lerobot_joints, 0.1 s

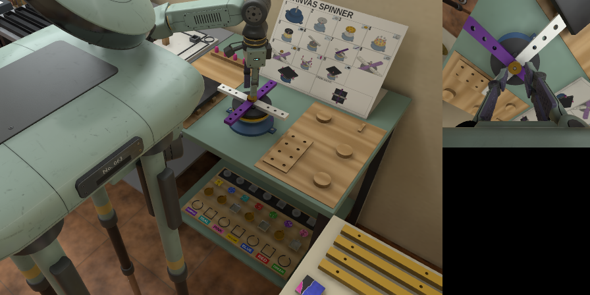R joints -59 105 65 119 64 103 159, 598 -31 132, 0 0 -100, 72 69 0, 32. Torso joints 618. Base. Camera -212 -548 836, 55 44 -71, 61 -79 -1
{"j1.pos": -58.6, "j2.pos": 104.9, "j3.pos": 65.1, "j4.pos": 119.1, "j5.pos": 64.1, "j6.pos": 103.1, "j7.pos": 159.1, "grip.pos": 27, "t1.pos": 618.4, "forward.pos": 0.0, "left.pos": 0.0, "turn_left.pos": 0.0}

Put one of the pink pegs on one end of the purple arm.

{"j1.pos": -59.3, "j2.pos": 106.3, "j3.pos": 65.7, "j4.pos": 116.2, "j5.pos": 63.9, "j6.pos": 103.1, "j7.pos": 154.4, "grip.pos": 19, "t1.pos": 618.3, "forward.pos": -0.1, "left.pos": 0.1, "turn_left.pos": 0.0}
